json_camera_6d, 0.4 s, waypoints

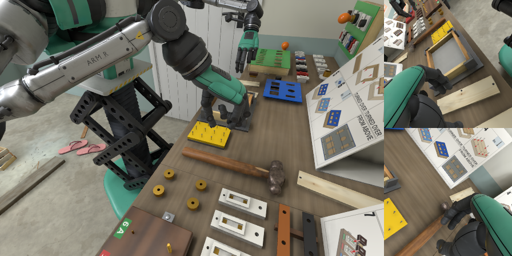R 66 -14 404, 2 78 62, 100 -2 -1, 24, tips 15 27 125, 24 67 126, 6 66 125, -10 40 66, -21 39 60. L 209 -262 781, 2 79 61, 34 -58 74, 56, tips 15 -12 125, 24 -82 125, 7 -82 125, -10 -40 66, -22 -39 60. Base. Camera 1185, -2 -78 -62
{"right": {"position": [0.066, -0.014, 0.404], "rotation": [-0.002, -0.625, 0.781, 1.000, -0.015, -0.010], "gripper": 0.024, "thumb": [0.015, 0.027, 0.125], "index": [0.024, 0.067, 0.126], "middle": [0.006, 0.066, 0.125], "ring": [-0.010, 0.040, 0.066], "little": [-0.021, 0.039, 0.060]}, "left": {"position": [0.209, -0.262, 0.781], "rotation": [-0.942, -0.187, 0.280, 0.336, -0.584, 0.739], "gripper": 0.056, "thumb": [0.015, -0.012, 0.125], "index": [0.024, -0.082, 0.125], "middle": [0.007, -0.082, 0.125], "ring": [-0.010, -0.040, 0.066], "little": [-0.022, -0.039, 0.060]}, "base": [0.000, 0.000, 0.000]}

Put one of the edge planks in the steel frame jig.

{"right": {"position": [0.066, -0.014, 0.404], "rotation": [-0.001, -0.624, 0.781, 1.000, -0.015, -0.010], "gripper": 0.024, "thumb": [0.015, 0.028, 0.125], "index": [0.024, 0.066, 0.126], "middle": [0.006, 0.066, 0.125], "ring": [-0.010, 0.040, 0.066], "little": [-0.021, 0.039, 0.059]}, "left": {"position": [0.230, -0.259, 0.845], "rotation": [-0.942, -0.191, 0.276, 0.335, -0.598, 0.728], "gripper": 0.056, "thumb": [0.015, -0.011, 0.125], "index": [0.024, -0.083, 0.125], "middle": [0.007, -0.083, 0.125], "ring": [-0.010, -0.040, 0.066], "little": [-0.021, -0.039, 0.060]}, "base": [0.000, 0.000, 0.000]}
